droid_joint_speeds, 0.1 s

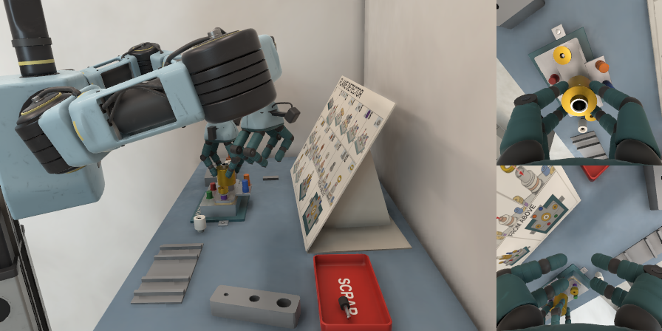R joints 111 48 -101 112 -75 90 42, 430 -167 166, 0 0 -100, -94 -34 0, 27, tips 19 -22 110, 19 22 109, -19 22 109, -19 -22 109. L joints 106 26 -105 105 -78 79 23, 421 43 102, 1 0 -100, 59 -81 0, 27, tips 20 21 130, 19 -22 130, -19 -20 130, -19 20 130. Torso joints 672. Base. Camera 83 -861 423, 39 87 -31, 90 -43 -8

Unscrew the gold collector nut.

[0.00, 0.00, 0.00, 0.00, 0.00, 0.00, 0.00, 0.76, 0.000, 0.000, 0.000, 0.000, 0.000, 0.000, 0.000, 0.000, 0.000, 0.000, 0.000, 0.000, 0.14, -0.09, -0.15, -0.08, 0.18, -0.06, 2.01, 0.89, 0.000, 0.000, 0.000, 0.000, 0.000, 0.000, 0.000, 0.000, 0.000, 0.000, 0.000, 0.000, -0.002, 0.000, 0.000, 0.00]
